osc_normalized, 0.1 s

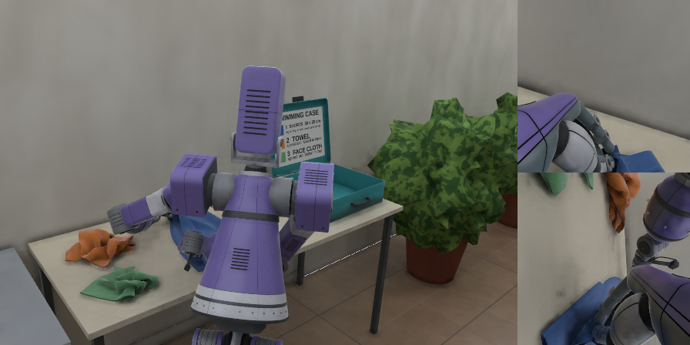R 250 245 49, 67 -31 -67, 43 90 1, 2, tips 16 42 122, 21 58 125, 5 59 125, -12 57 122. L 581 458 54, 69 -58 -42, -65 -76 -1, 2, tips 14 -40 123, 22 -57 125, 4 -57 125, -12 -57 122. Base. Camera -1209 -222 922, 93 15 -33, 17 -98 3

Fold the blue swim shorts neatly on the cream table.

[-0.004, -0.006, 0.001, 0.000, 0.000, 0.000, 0.69, 0.001, -0.019, 0.000, 0.001, 0.016, 0.000, 0.003, 0.012, 0.001, 0.000, 0.011, 0.000, 0.004, 0.010, 0.000, 0.000, 0.000, 0.000, 0.66, -0.001, 0.008, -0.001, 0.000, 0.000, 0.000, 0.000, 0.000, 0.000, 0.000, -0.010, 0.000, 0.000, 0.000, 0.000]
